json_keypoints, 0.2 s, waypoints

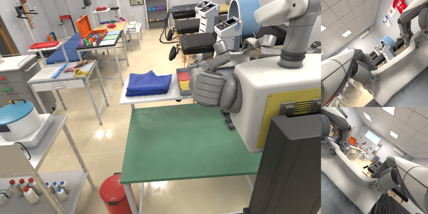R 916 -250 434, 49 11 -86, 84 18 50, 3, tips 16 38 135, 26 56 136, 4 57 136, -11 50 129. L 921 -82 434, 49 -14 -86, -83 24 -50, 1, tips 17 -41 134, 25 -58 137, 4 -58 136, -11 -49 129. Base. Camera -506 409 1028, 82 0 -57, -7 -99 -10
{"right": {"points": [856.6, -262.8, 537.8, 906.1, -251.7, 428.5, 925.1, -247.6, 439.8], "thumb": [16.3, 37.7, 135.2], "index": [26.5, 56.0, 136.3], "middle": [4.0, 56.8, 136.0], "ring": [-11.1, 50.0, 129.2]}, "left": {"points": [862.3, -65.4, 538.0, 912.0, -79.4, 429.2, 929.0, -84.3, 439.6], "thumb": [17.0, -41.1, 134.4], "index": [24.8, -57.9, 136.6], "middle": [4.0, -57.8, 136.3], "ring": [-11.3, -48.6, 129.2]}, "base": [0.0, 0.0, 0.000]}

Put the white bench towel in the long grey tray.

{"right": {"points": [859.5, -264.1, 531.4, 910.2, -253.5, 422.6, 927.1, -249.8, 432.7], "thumb": [21.5, 77.8, 115.8], "index": [19.0, 32.5, 124.9], "middle": [5.5, 44.1, 129.6], "ring": [-11.0, 50.0, 129.2]}, "left": {"points": [866.6, -64.5, 531.6, 916.4, -78.5, 422.9, 933.1, -83.3, 433.0], "thumb": [22.0, -78.0, 116.1], "index": [20.0, -33.0, 124.7], "middle": [5.9, -44.8, 129.1], "ring": [-11.3, -48.0, 128.9]}}
